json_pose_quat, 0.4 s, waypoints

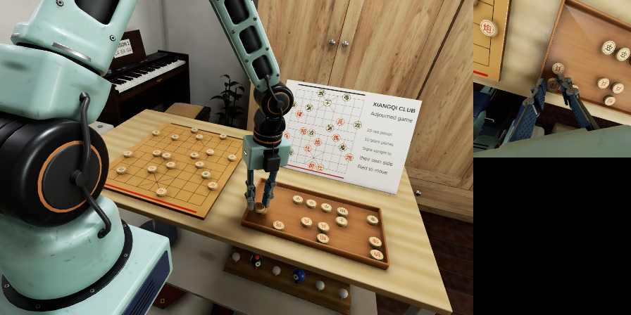R 393 -178 838, 0 0 -100, 55 -83 0, 29. Base. Camera -115 -260 1306, 80 23 -55, 32 -95 6
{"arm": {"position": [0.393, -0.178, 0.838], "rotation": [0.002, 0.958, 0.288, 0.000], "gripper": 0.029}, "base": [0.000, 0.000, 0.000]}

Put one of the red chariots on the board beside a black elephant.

{"arm": {"position": [0.438, -0.091, 0.852], "rotation": [0.003, 0.835, 0.550, 0.000], "gripper": 0.000}}
